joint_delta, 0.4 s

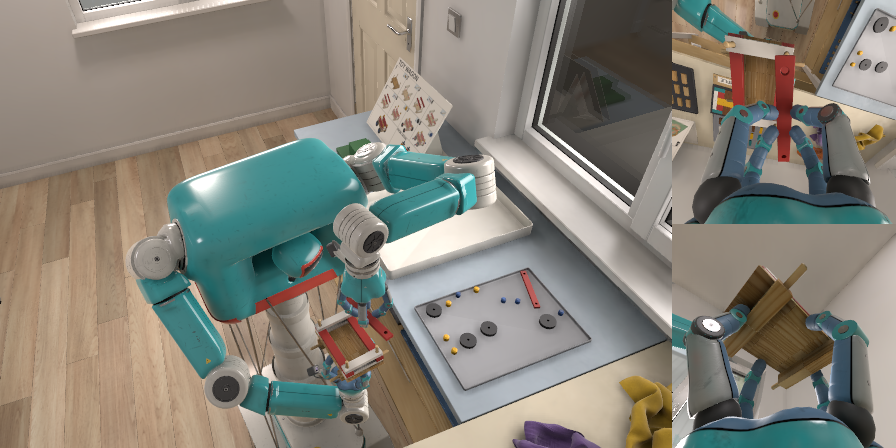R joints 43 1 -65 58 39 104 118, 384 0 303, -1 0 100, 100 0 1, 93, tips 0 -53 123, 39 0 123, 0 53 123, -41 0 124. L joints 110 37 -67 93 -67 100 -132, 388 40 407, 1 1 -100, -81 59 -1, 22, tips 0 18 122, 17 0 122, 0 -17 122, -18 0 122. Torso joints 473. Base. Camera 919 -254 1203, -66 31 -68, 48 88 -6

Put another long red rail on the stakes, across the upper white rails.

R500500500499500500500485t500539492i451505469m500446479r550506470 L513383493418469478436485t500493497i491502496m499509497r511502495 B500500500
